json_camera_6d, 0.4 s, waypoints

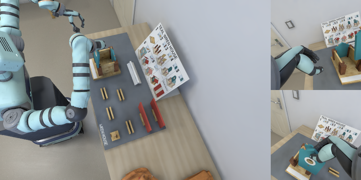R -206 -231 877, -36 -3 93, 91 -22 34, 5, tips 13 30 104, 17 47 105, 4 48 105. L -332 -376 968, 19 68 71, -80 53 -29, 23, tips 13 -21 104, 17 -57 106, 3 -57 105. Base. Camera 1044, 9 -38 -92
{"right": {"position": [-0.206, -0.231, 0.877], "rotation": [-0.189, -0.976, -0.108, 0.914, -0.215, 0.345], "gripper": 0.005, "thumb": [0.013, 0.030, 0.104], "index": [0.017, 0.047, 0.105], "middle": [0.004, 0.048, 0.105]}, "left": {"position": [-0.332, -0.376, 0.968], "rotation": [0.567, 0.509, -0.648, -0.801, 0.525, -0.287], "gripper": 0.023, "thumb": [0.013, -0.021, 0.104], "index": [0.017, -0.057, 0.106], "middle": [0.003, -0.057, 0.105]}, "base": [0.000, 0.000, 0.000]}

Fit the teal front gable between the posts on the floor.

{"right": {"position": [-0.217, -0.261, 0.910], "rotation": [-0.184, -0.977, -0.108, 0.911, -0.211, 0.355], "gripper": 0.000, "thumb": [0.014, 0.041, 0.101], "index": [0.017, 0.039, 0.103], "middle": [0.004, 0.044, 0.103]}, "left": {"position": [-0.332, -0.376, 0.968], "rotation": [0.566, 0.510, -0.648, -0.801, 0.525, -0.287], "gripper": 0.022, "thumb": [0.013, -0.022, 0.104], "index": [0.018, -0.056, 0.106], "middle": [0.003, -0.056, 0.105]}, "base": [0.000, 0.000, 0.000]}
